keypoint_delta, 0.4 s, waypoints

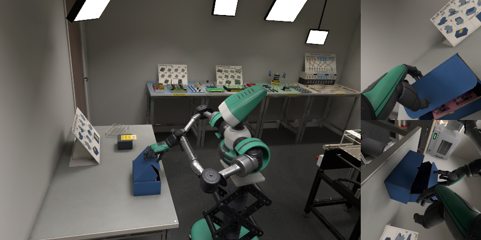R -104 860 1468, -94 32 -9, 6 -10 -99, 26, tips 15 26 124, 24 67 126, 6 67 125, -10 40 65, -21 39 59. L -109 813 1278, -26 96 -6, 94 27 19, 54, tips 16 -14 124, 24 -84 126, 6 -83 125, -10 -41 64, -21 -39 58. Base. Camera 1845, 3 40 92, 100 -7 0

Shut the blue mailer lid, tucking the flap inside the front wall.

R470465516533563482530555492t500501500i500500500m500499499r500500500l500500500 L521519504443489488488484498t499494500i500506499m500507499r500499497l500499498 B500500500
